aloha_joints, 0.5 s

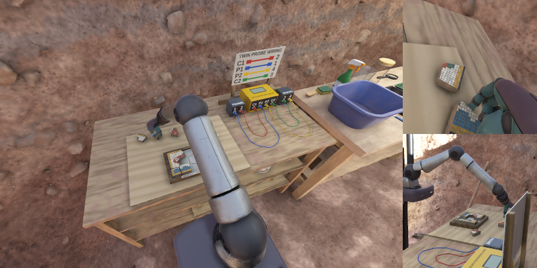R joints -5 65 5 63 40 26 -68, 726 163 37, 0 0 -100, 75 66 0, 29, tips 15 15 124, 15 75 125, 7 43 74, -10 40 65, -21 39 59. Torso joints 741. Base. Camera 17 128 784, 62 -23 -75, -34 -94 0
[-0.085, 1.142, 0.081, 1.098, 0.700, 0.450, -1.186, 0.30, 0.015, 0.015, 0.124, 0.015, 0.075, 0.125, 0.007, 0.043, 0.074, -0.010, 0.040, 0.065, -0.021, 0.039, 0.059, 0.741, 0.000, 0.000, 0.000]

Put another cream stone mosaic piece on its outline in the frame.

[-0.109, 1.093, 0.036, 1.115, 0.728, 0.487, -1.175, 0.13, 0.017, 0.037, 0.120, 0.017, 0.055, 0.121, 0.007, 0.043, 0.069, -0.010, 0.040, 0.060, -0.021, 0.039, 0.054, 0.739, 0.000, 0.000, 0.000]
